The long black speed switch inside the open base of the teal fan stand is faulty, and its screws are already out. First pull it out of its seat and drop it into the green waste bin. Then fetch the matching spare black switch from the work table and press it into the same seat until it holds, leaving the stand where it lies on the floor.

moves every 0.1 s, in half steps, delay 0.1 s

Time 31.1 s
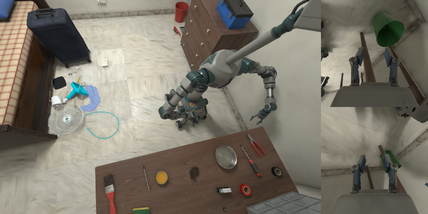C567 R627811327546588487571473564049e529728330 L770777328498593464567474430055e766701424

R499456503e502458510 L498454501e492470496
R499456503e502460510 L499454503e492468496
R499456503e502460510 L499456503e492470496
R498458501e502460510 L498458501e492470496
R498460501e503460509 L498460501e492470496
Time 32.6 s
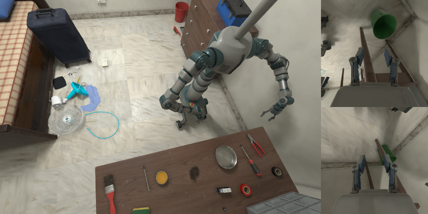C567 R626778328546588488571472564049e528697339 L770744329498594465567475430055e761674425

R498460501e503464509 L497460503e492468496
R498458501e503462509 L497458503e492466496
R497456503e502462510 L499456503e494464496
R497456503e502464510 L498456501e494466496
R497458503501500502500e502466512 L496458501e494468496
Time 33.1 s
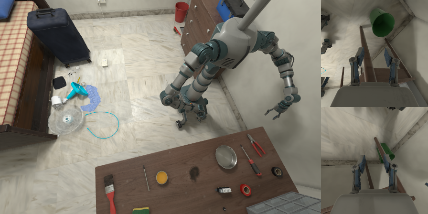C567 R626768328546588488571472564049e528687342 L770734329498594465567475430055e759664425

R498462501e504468511 L496462501e492470495
R498470501e505468513 L498468501501500502500e491472493
R498476501e505478513 L499474503e492478495
R497484503e500490513 L499482503e495490498
Re499500509
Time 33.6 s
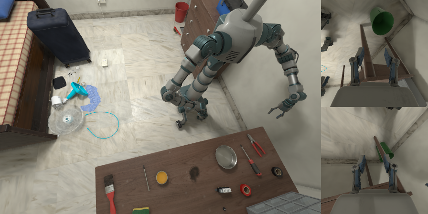C567 R626760328545588488572472564049e528678346 L770726329497594465567476430055e757655424

hold
hold
hold
R502474499503498497500 L491470503503504497500
R506452498509496495500 L481444505508508497500
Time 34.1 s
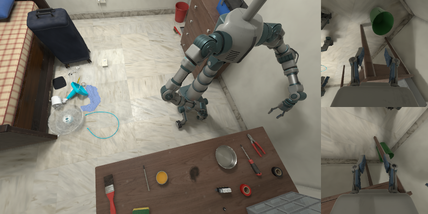C567 R626759329545588489571472564049e528679347 L770726329497594466567476430055e757656424

R508430497512494493500 L473420508509512497500
R509414497516492492500 L468406512511514496500
R511406496517492489500 L460400512514516497500
R512406498517492489500 L452404515516518496500
R512406498517492489500 L437416519516518496500
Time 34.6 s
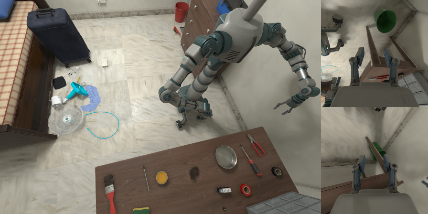C567 R629739328552585503565458564049e524670339 L761704332497597476557481420055e761647425

R511406496517492489500 L421430524516516496500
R511406496517492489500 L408450527516516496500
R511406496518492491500 L400466530516516496500
R511406496516492492500 L396482531515516499500
R512406498516492490500 L394490530513514500500
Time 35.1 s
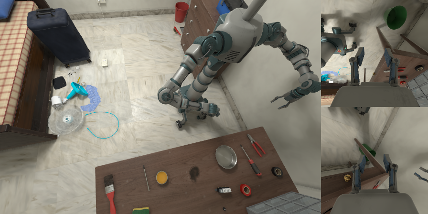C567 R632714326558579520556444561049e522660332 L739690338499599489544490411055e762645421

R512406498517492489500 L394496530512514498500
R509408497517492489500 L396496529512512498500
R508424497514492491500 L413498525510510498500
R506444498511494494500 L435496519508508499500e489510464
R504468501 L464496511e496498478
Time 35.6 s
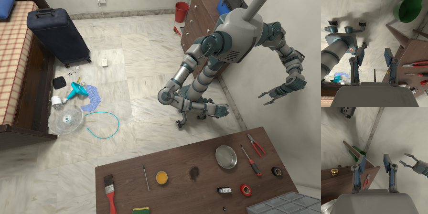C567 R634691326562571535547431556049e522653328 L714690345501600498534498406055e758651412

hold
hold
L499498503
hold
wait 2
R497498503 L499498503
